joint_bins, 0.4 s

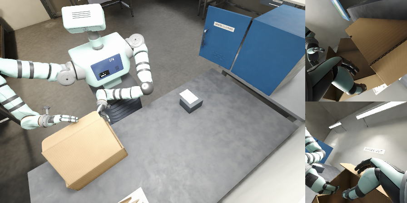R joints 11 134 -56 132 33 74 25, 295 -303 266, 23 72 -66, 61 42 67, 60, tips 13 3 105, 18 76 105, 3 75 105. L joints 73 -3 -94 106 17 -121 57, 341 -182 170, 98 14 -15, -16 98 -10, 35, tips 12 -15 104, 18 -63 105, 3 -63 105. Torso joints 295. Base. Camera 884 -138 925, -54 28 -79, 54 84 -7

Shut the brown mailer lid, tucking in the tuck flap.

128 128 128 128 128 128 128 188 128 128 128 128 128 128 129 128 129 133 142 141 157 142 147 122 135 128 129 128 128 126 128 128 126 128 128 128 128 128
